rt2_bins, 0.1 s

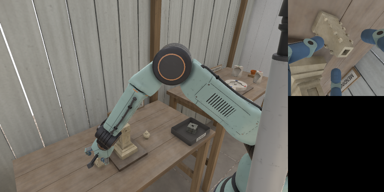R 514 315 95, 54 -1 -84, 84 -1 54, 65, tips 0 -28 146, 41 23 147, -40 23 147. Base. Camera -88 518 720, 70 -55 -46, -62 -79 0

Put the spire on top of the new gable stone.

0 128 128 127 128 128 128 139 128 128 128 128 128 128 128 128 128 128 128 128
